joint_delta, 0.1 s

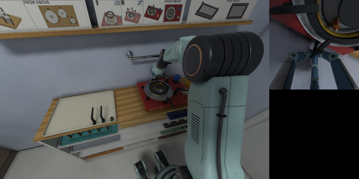R joints 22 18 92 16 31 -111, 578 -215 123, 48 -11 -87, 20 98 -1, 3, tips 0 -12 146, 5 6 144, -6 7 143. Torso joints 151. Base. Head -23 45. Camera 58 179 584, 65 -27 -71, -39 -92 0

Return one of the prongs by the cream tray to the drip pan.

R496505500491494508497t500516491i488490491m512490491 B500500500 E501500
